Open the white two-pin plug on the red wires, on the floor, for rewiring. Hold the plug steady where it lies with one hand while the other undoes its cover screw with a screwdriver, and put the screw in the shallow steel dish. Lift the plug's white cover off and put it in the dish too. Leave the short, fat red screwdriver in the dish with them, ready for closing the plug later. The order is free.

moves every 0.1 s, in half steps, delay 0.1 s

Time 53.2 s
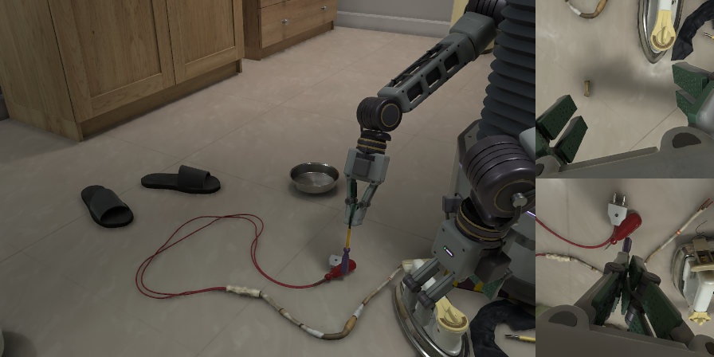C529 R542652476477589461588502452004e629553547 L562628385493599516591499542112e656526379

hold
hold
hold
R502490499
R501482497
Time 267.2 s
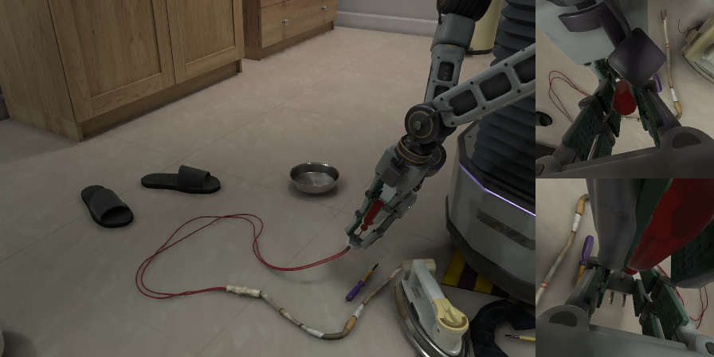C529 R545662474432560458430463562033e612549554 L552641468468593519570537439023e632521413

L500496500524432486500
L502496499530418483500
L502496499530418483500
L502496499530418483500
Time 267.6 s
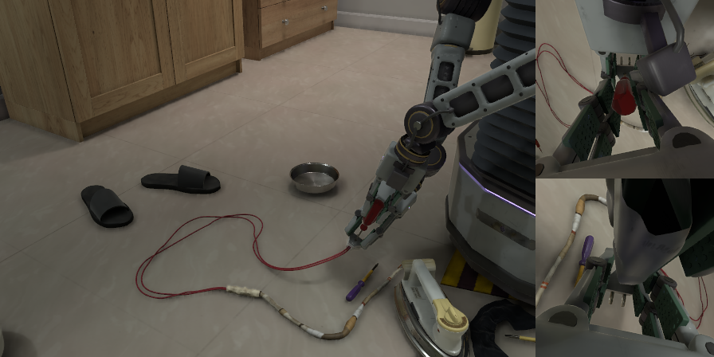C529 R545662474432560458430463562033e612549554 L552641468468593519591536477023e634524412

L501496502530416483500
L501496502530416483500
L500496500530418483500e512514505
L500496500530418483500
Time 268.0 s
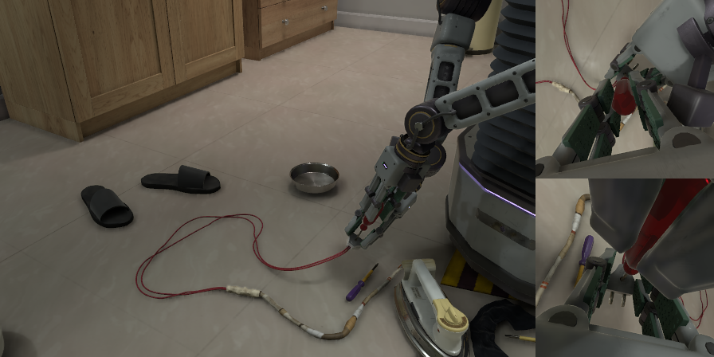C529 R545662474432560458430463562033e612549554 L552641469468593518588522542023e638528413

L500496500530416483500
L500496500530416483500
L502496499531418485500
L502496499529424486500e509510504
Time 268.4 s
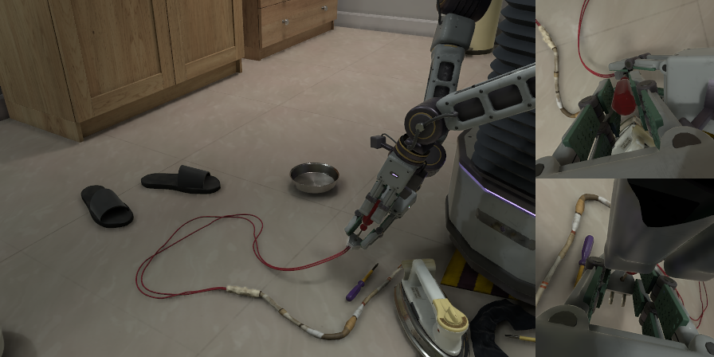C529 R545662474432560458430463562033e612549554 L551641469468593518554502584023e641531414

L500496500524432486500
L497494499524434486500e499500505
L501496502523434487500e498500501
L500494500523434487500e496498498
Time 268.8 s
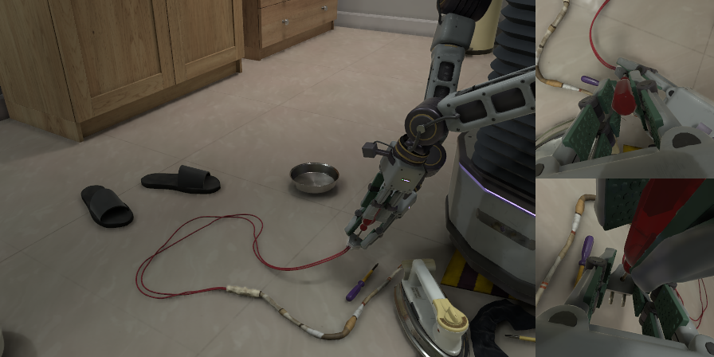C529 R545662474432560458430463562033e612549554 L551641468468593519494478597023e643532415

L499496503523434487500
L500496500525434488500e501502502
L500496500525432488500e498498497
L501494497524438489500
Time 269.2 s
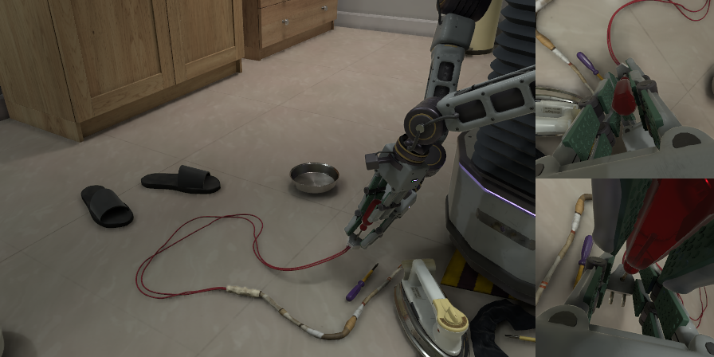C529 R545662474432560458430463562033e612549554 L551641469469593519446466577023e643532415

L503492501513462495500e502502496
L505492497e499498491
L501490497495514503500
L503492498488534507500
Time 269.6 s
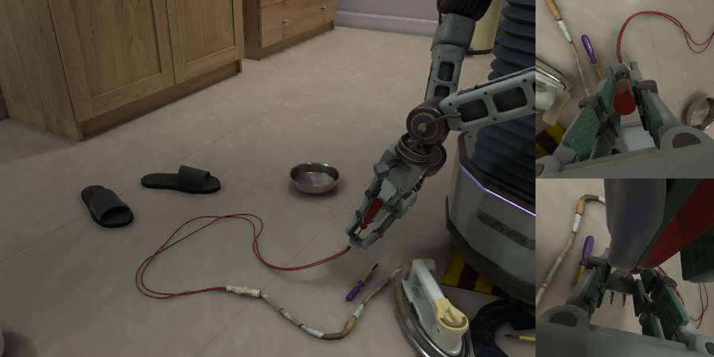C529 R545662474432560458430463562033e612549554 L552640468467593519425462554023e643532413

L503494501481556511500
L503498501474574515500
L500496500470584517500
L502496499470586517500e478480494
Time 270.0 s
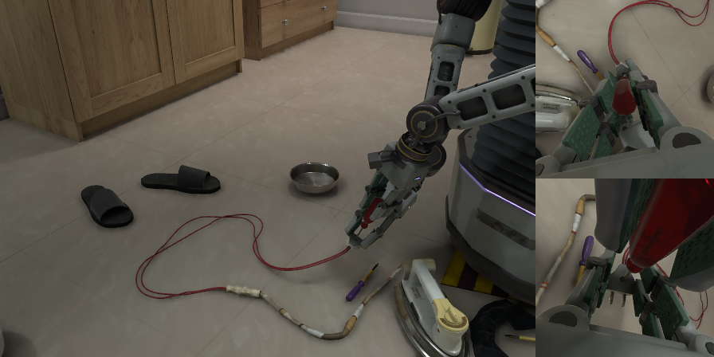C529 R545662474432560458430463562033e612549554 L552640468468593519455467583023e641530412

L502496499471586519500
L503496501471586519500
L504496502470584517500e481480504
L501496502470582517500
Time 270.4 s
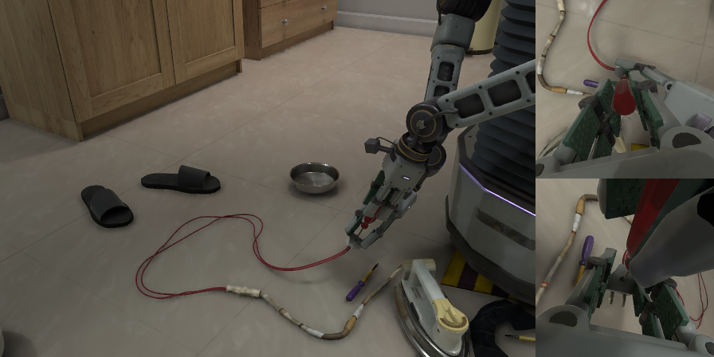C529 R545662474432560458430463562033e612549554 L552640468468593519511483598023e637527410

L500496500472582516500
L501498497472582516500
L502496499473584518500e483482503
L503496501471584519500
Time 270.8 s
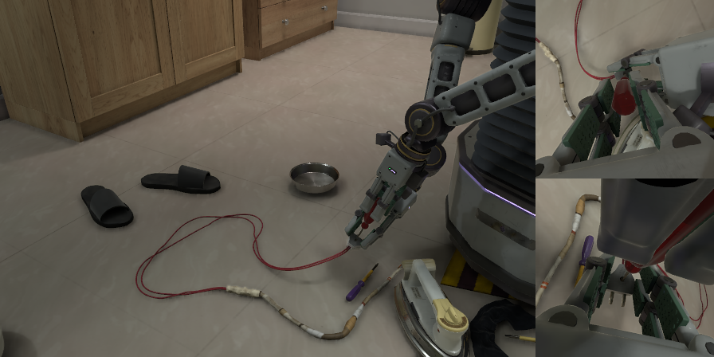C529 R545662474432560458430463562033e612549554 L552640468468593519572511568023e634523411

L503496501471582519500
L503496501470582517500
L501496497472582516500e485484506
L502496499473582518500
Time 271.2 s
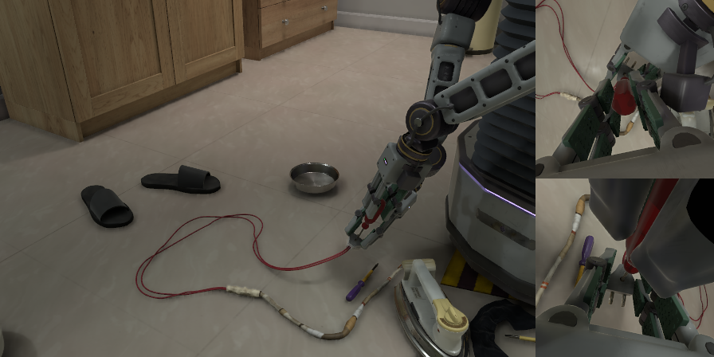C529 R545662474432560458430463562033e612549554 L552640468468593519595531510023e631519411

L502498499471582519500
L500498500476570514500
L498498497483552510500e507510505
L497500499490530506500
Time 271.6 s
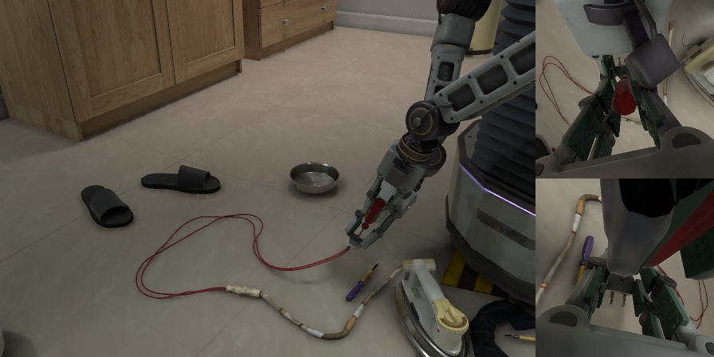C529 R545662474432560458430463562033e612549554 L552640468468593519579537451023e628517413

Le513518502
L499498503
L503498501
L503496501501500502500e511510499
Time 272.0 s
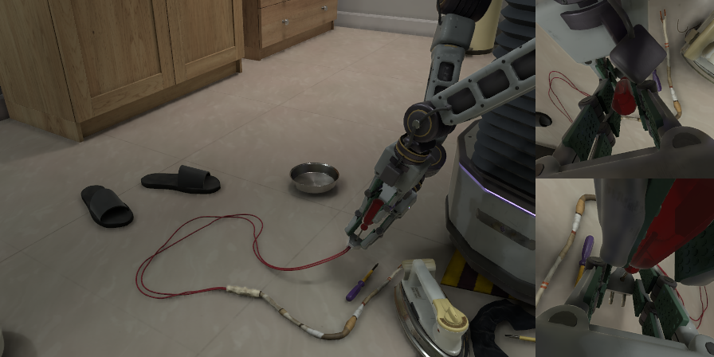C529 R545662474432560458430463562033e612549554 L551641468468593519570536439023e630520413

Le512514498
L503498501
L502498503
hold
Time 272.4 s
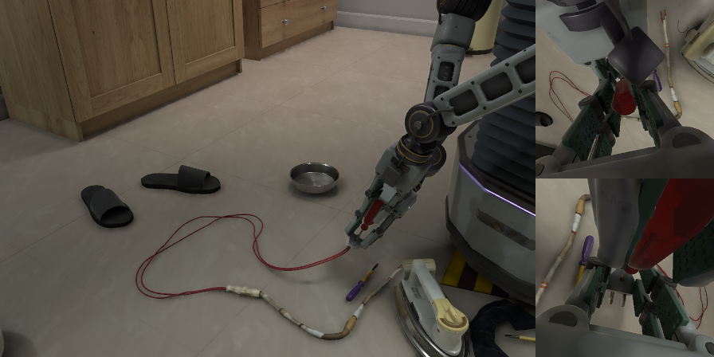C529 R545662474432560458430463562033e612549554 L552641468468593519570537439023e632521412

hold
L499498498
hold
L499498498
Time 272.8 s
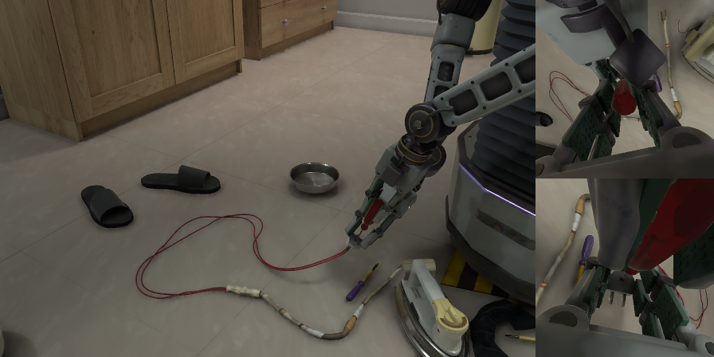C529 R545662474432560458430463562033e612549554 L552641469468593519570537439023e632521412

hold
hold
L499498498
L499496498
hold
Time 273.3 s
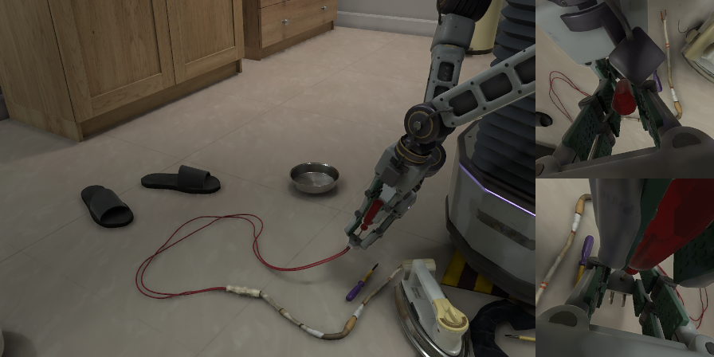C529 R545662474432560458430463562033e612549554 L552641468468593519570537439023e632521412

hold
hold
L501498497
hold
L499496498
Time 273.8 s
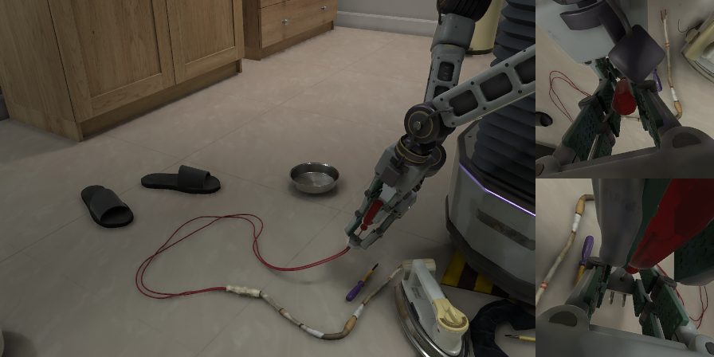C529 R545662474432560458430463562033e612549554 L551641468468593519570537439023e632521412

hold
hold
hold
L503498501
hold
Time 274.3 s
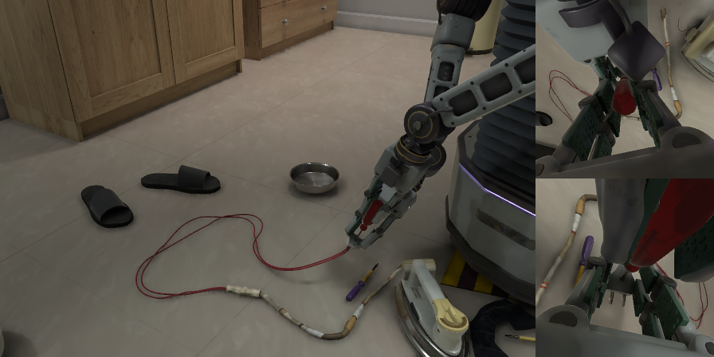C529 R545662474432560458430463562033e612549554 L551641468468593519570537439023e632521412

hold
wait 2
L503498501
hold
hold
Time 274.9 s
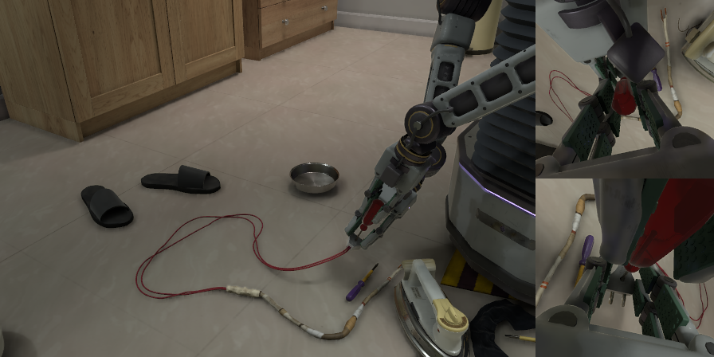C529 R545662474432560458430463562033e612549554 L551641468468593519570537439023e632521412

hold
L504496502
hold
hold
hold
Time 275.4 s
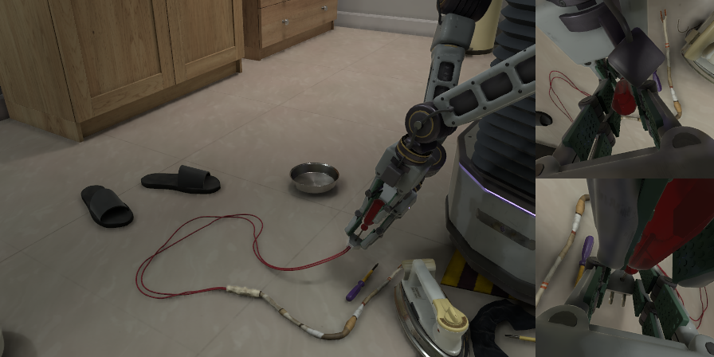C529 R545662474432560458430463562033e612549554 L552641468468593519570537439023e632521412

hold
L500498500
hold
hold
hold
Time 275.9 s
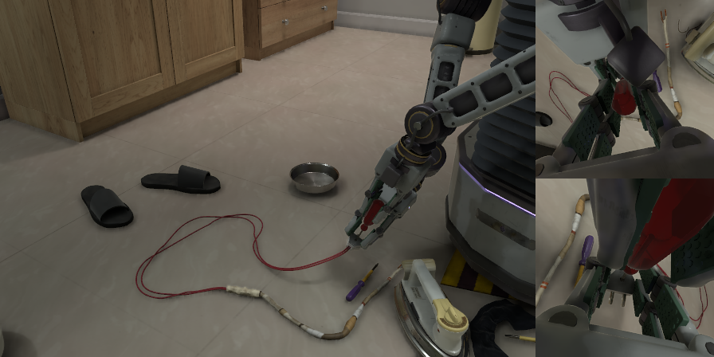C529 R545662474432560458430463562033e612549554 L552641468468593519570537439023e632521413

L502496499512466493500
L502496499524430486500
L503498501528418484500
L500498500530418483500
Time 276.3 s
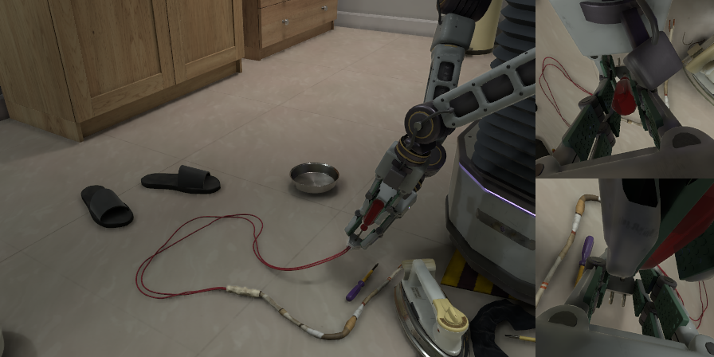C529 R545662474432560458430463561033e612549554 L552641468468593519585537462023e634523412

L500496500530416483500e511514503
L501496497530416483500
L500496500530418483500
L500496500530418483500
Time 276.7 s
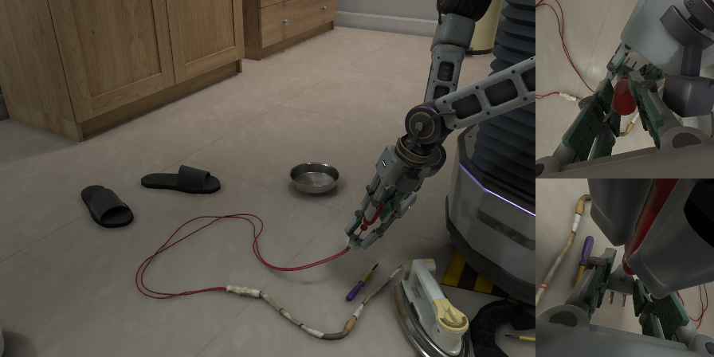C529 R545662474432560458430463562033e612549554 L552641468468593519593527527023e637526412

L501496502528416484500
L500496500530416483500e511512507
L499496498530418483500
L499496498530418483500
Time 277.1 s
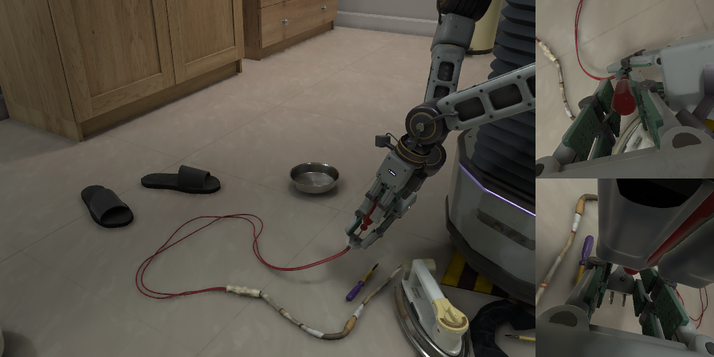C529 R545662474432560458430463562033e612549554 L552641469468593519560505580023e640530413

L500498500526424485500
L500496500524430486500e507508505
L500496500523434487500e498502501
L498496501523434487500e497498499
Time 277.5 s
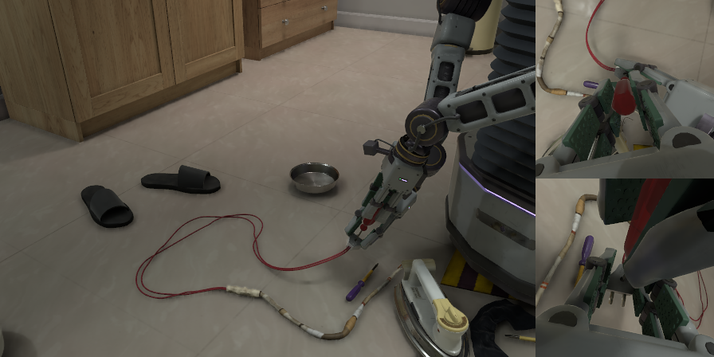C529 R545662474432560458430463562033e612549554 L552641468468593519507482598023e643532414

L500496500524434489500
L502496499524434489500e501502502
L500496500523432487500e497496502
L498496501523432487500e496498505
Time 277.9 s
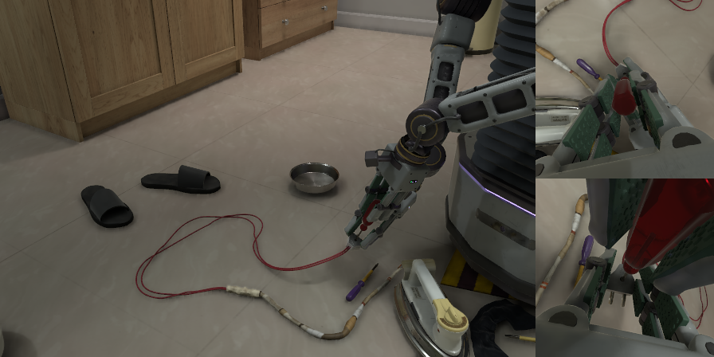C529 R545662474432560458430463562033e612549554 L552641468468593519458468585023e643533414

L500496500521438488500e499502503
L501492497515462494500
L502490499504488500500
L503490501496512505500
